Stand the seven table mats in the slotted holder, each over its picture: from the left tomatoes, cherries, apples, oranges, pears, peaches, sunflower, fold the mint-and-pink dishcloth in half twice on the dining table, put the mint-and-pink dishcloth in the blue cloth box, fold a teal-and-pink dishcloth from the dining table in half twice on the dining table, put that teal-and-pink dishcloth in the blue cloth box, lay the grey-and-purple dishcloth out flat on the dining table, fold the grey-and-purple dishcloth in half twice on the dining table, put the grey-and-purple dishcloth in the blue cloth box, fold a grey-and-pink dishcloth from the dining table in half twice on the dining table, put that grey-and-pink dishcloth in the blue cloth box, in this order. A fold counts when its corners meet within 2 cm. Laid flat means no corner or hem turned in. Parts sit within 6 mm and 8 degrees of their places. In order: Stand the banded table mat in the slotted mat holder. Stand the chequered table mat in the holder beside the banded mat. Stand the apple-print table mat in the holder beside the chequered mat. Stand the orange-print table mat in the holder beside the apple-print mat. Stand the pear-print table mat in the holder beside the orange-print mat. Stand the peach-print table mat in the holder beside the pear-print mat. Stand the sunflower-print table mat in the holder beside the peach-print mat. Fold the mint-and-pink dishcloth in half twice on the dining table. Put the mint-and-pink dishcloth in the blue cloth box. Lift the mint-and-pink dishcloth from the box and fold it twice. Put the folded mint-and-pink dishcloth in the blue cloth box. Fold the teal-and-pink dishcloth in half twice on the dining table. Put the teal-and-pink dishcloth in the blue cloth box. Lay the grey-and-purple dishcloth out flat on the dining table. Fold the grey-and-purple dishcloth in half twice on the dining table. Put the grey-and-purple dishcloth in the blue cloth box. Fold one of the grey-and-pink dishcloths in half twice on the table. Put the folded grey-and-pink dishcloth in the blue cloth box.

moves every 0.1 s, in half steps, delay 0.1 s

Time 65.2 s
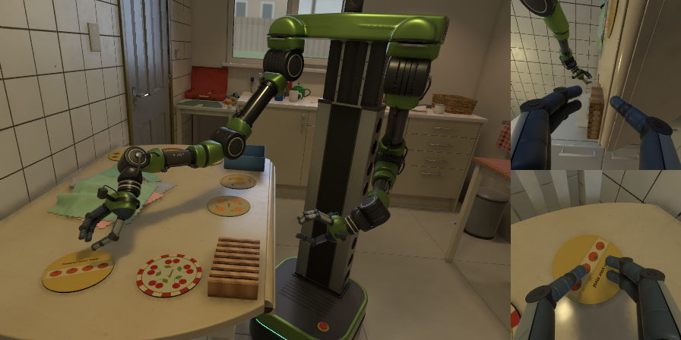C521 R400624426446567449422482559028t500477646i512522647m488522647e480583523 L545633468400500497500600500040t500529645i512472646m488472646e639595545

hold
hold
R502496500
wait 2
R498506496
R493518491
R488534484
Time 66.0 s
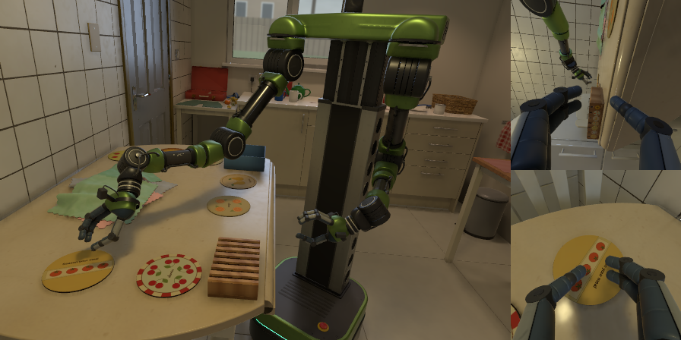C521 R399625426446567449422482559028t500477646i512522647m488522647e480582523 L545633468400500497500600500040t500529645i512472646m488472646e639595545

R484546482
R484546482
R488542486
R493528491
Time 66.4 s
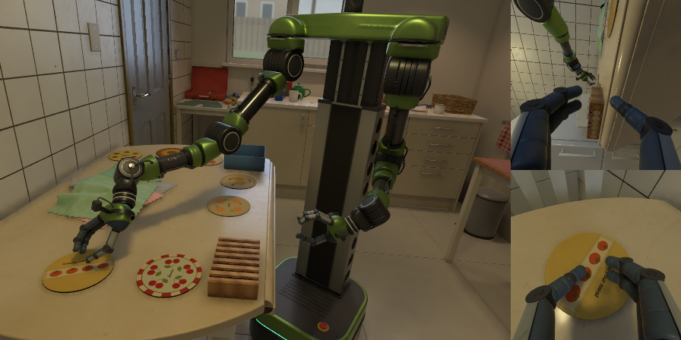C521 R396633422446567449422482559028t500477646i512522647m488522647e475575519 L545633468400500497500600500040t500529645i512472646m488472646e639595545

R498518498
R502510500
R504508502
R502506500
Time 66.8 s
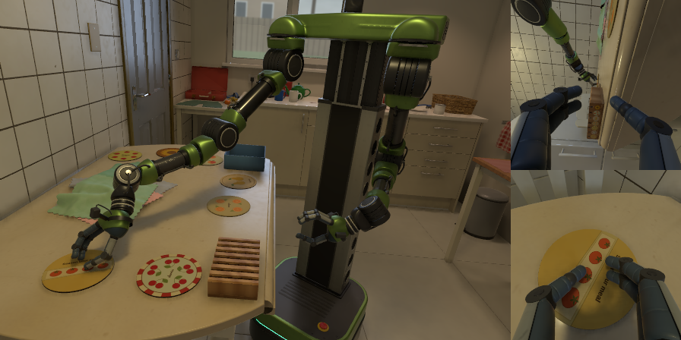C521 R396636422446567449422482559027t500477646i512522647m488522647e474573517 L545633468400500497500600500040t500529645i512472646m488472646e639595545

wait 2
R502504502
hold
Rt500498500
hold
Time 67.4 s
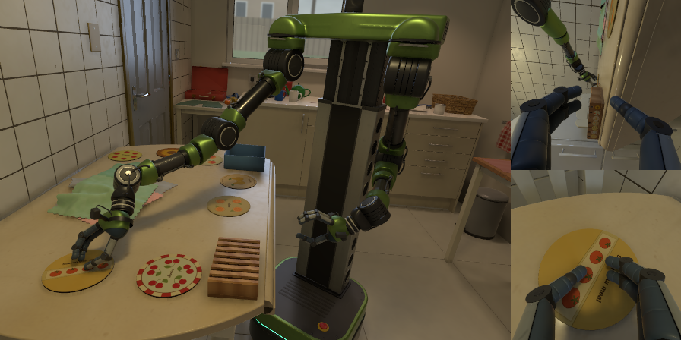C521 R396637422446566449422482559027t500478645i512522647m488522647e474572517 L545633468400500497500600500040t500529645i512472646m488472646e639595545

hold
R505502507
R510500515t500498501
R521500529
R531500544502502498500t500498501
R538500553
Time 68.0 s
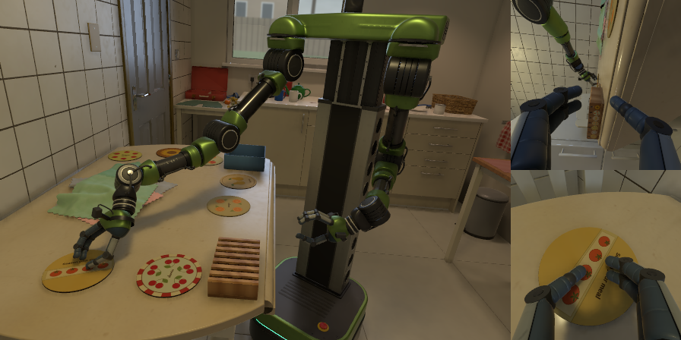C521 R397636424446567449422482559028t500477645i512522647m488522647e478579521 L545633468400500497500600500040t500529645i512472646m488472646e639595545

R541500557
R543500560
R543500560
R541500557500502500500
